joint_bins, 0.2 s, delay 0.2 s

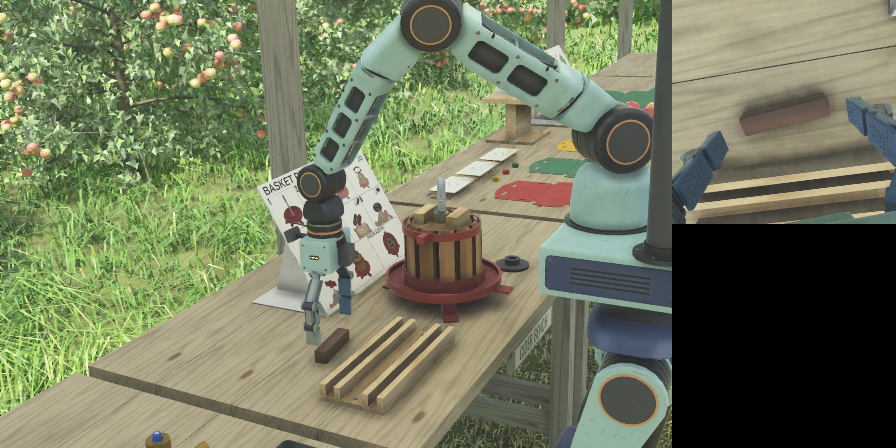R joints -37 49 -21 104 32 33 -10, 487 175 852, 0 1 -100, 10 -100 -1, 128. Torso joints 425. Base. Camera -276 1368 1509, 50 -81 -31, -86 -51 -6

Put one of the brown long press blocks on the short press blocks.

129 132 130 126 129 126 127 236 128 128 128 128
